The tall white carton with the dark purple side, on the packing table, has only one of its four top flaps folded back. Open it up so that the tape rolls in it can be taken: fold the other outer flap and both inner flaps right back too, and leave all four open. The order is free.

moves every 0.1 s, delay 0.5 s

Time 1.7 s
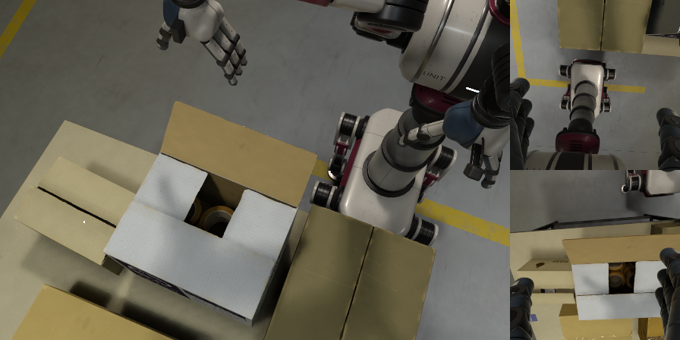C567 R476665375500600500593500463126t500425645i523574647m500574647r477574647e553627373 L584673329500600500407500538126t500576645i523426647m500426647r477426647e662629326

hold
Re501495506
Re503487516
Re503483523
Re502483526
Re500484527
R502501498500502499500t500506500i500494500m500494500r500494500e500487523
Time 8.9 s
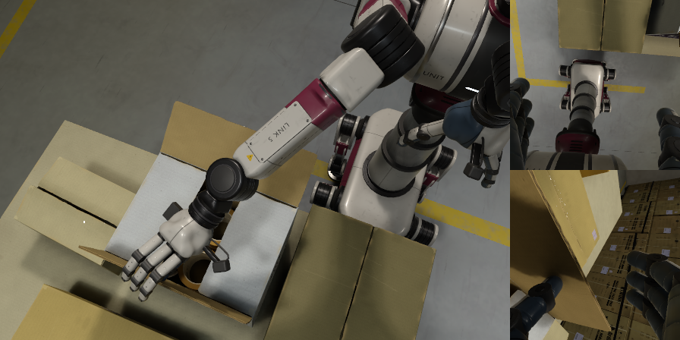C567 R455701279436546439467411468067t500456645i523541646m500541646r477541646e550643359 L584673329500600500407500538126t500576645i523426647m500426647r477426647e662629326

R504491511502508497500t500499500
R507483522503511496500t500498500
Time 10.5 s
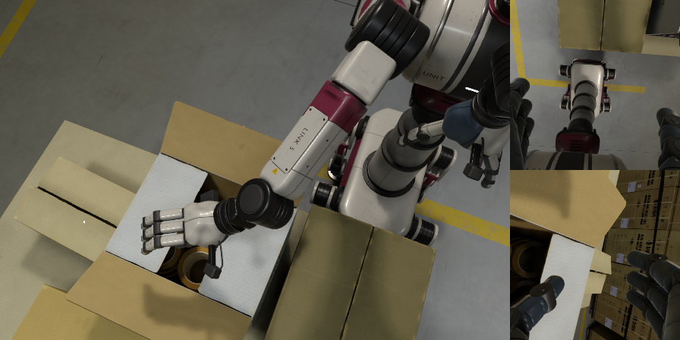C567 R460705302422562492438422495065t500458645i523541646m500541646r477541646e552637363 L584673329500600500407500538126t500576645i523426647m500426647r477426647e662629326

R500500500
hold
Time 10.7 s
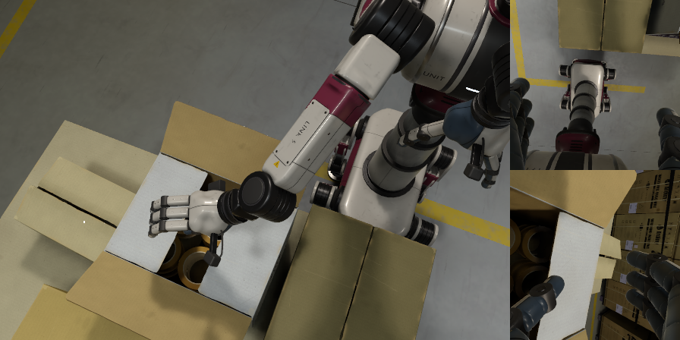C567 R463707309425566500434425501065t500458645i523541646m500541646r477541646e553635364 L584673329500600500407500538126t500576645i523426647m500426647r477426647e662629326

R499506501
R496518502
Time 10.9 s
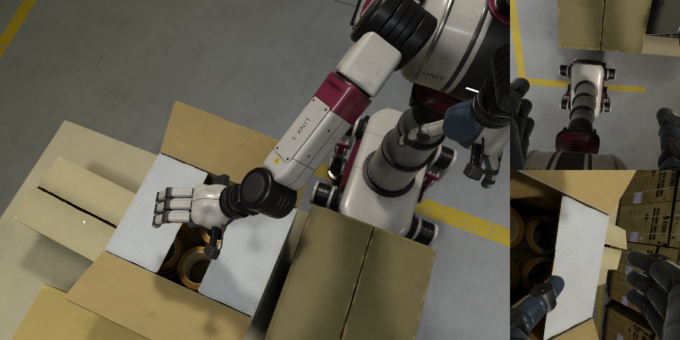C567 R464709312426568503433426504065t500458645i523541646m500541646r477541646e554635365 L584673329500600500407500538126t500576645i523426647m500426647r477426647e662629326

R495528503
R494535503e495515488
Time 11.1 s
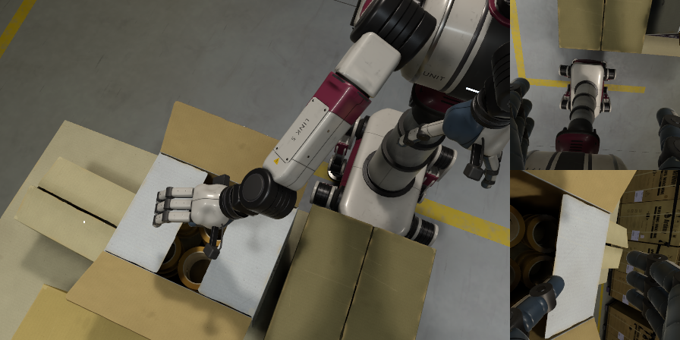C567 R464709313427568504432427504065t500458645i523541646m500541646r477541646e553635365 L584673329500600500407500538126t500576645i523426647m500426647r477426647e662629326

R494534503e494516488
R494530503
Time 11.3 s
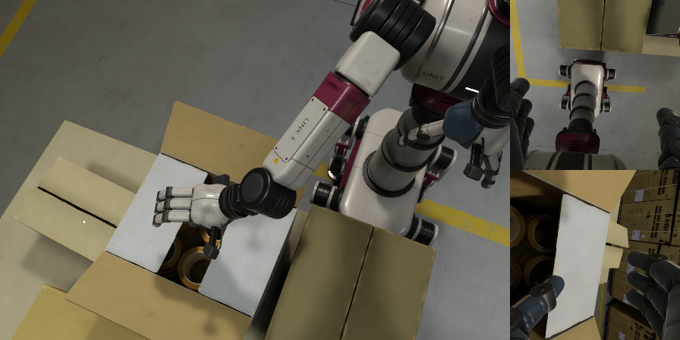C567 R464709313427568504432427504065t500458645i523541646m500541646r477541646e553635365 L584673329500600500407500538126t500576645i523426647m500426647r477426647e662629326

R492524503
R489519504
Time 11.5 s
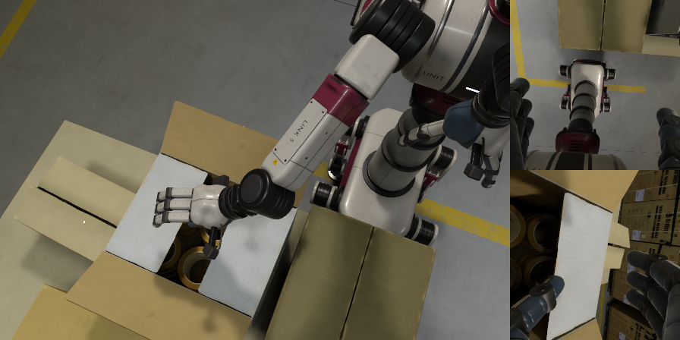C567 R463712313427568504432427504065t500458645i523541646m500541646r477541646e553636363 L584673329500600500407500538126t500576645i523426647m500426647r477426647e662629326

R485512507
R483504508
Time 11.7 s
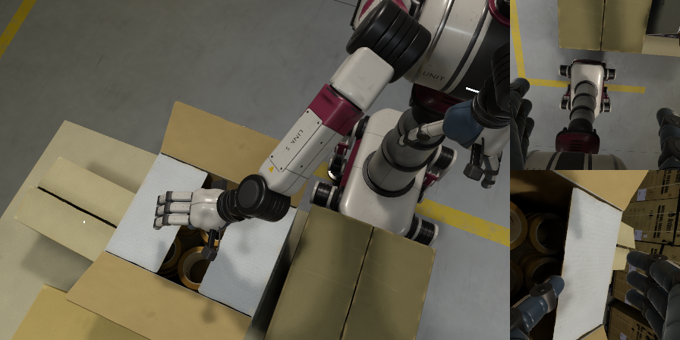C567 R462720314427568504432427504065t500458645i523541646m500541646r477541646e552639361 L584673329500600500407500538126t500576645i523426647m500426647r477426647e662629326

R484494507
R486484506
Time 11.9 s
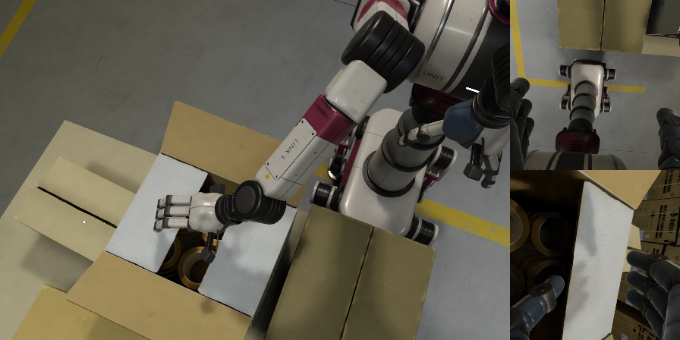C567 R461726314427568504432427504065t500458645i523541646m500541646r477541646e551643358 L584673329500600500407500538126t500576645i523426647m500426647r477426647e662629326

R489475505
R491469504
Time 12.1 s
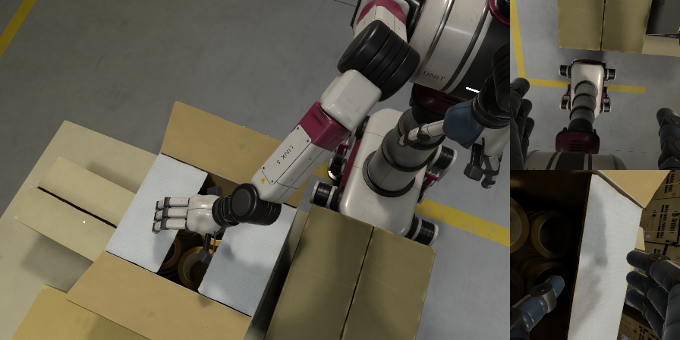C567 R459731315427568504432427504065t500458645i523541646m500541646r477541646e549646357 L584673329500600500407500538126t500576645i523426647m500426647r477426647e662629326

R488464506
R481461508e485483521
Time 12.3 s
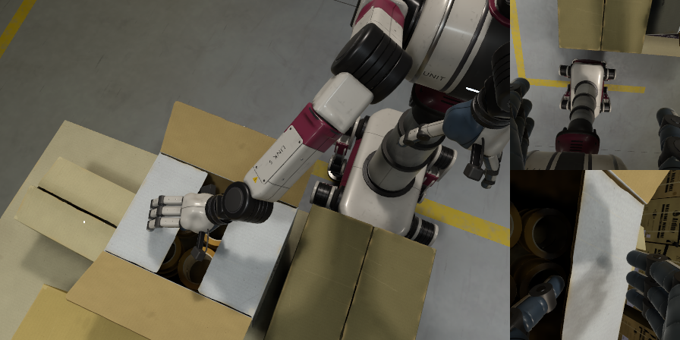C567 R455732317427568504432427504065t500458645i523541646m500541646r477541646e547647357 L584673329500600500407500538126t500576645i523426647m500426647r477426647e662629326

R473463511e478487523
R466468515e473493523
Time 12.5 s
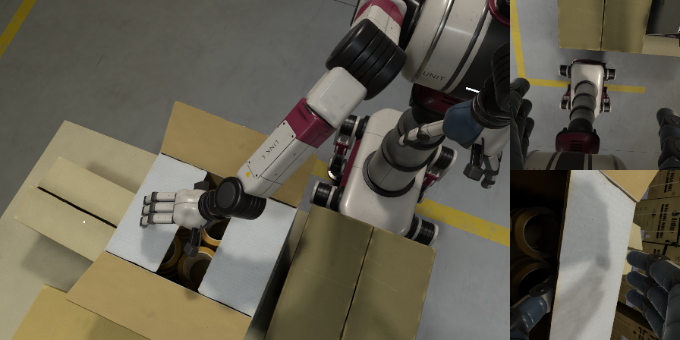C567 R452729318427568504432427504066t500457645i523541646m500541646r477541646e545645359 L584673329500600500407500538126t500576645i523426647m500426647r477426647e662629326

R459476517500498499500e469498522
R455484518500495499500e465502524
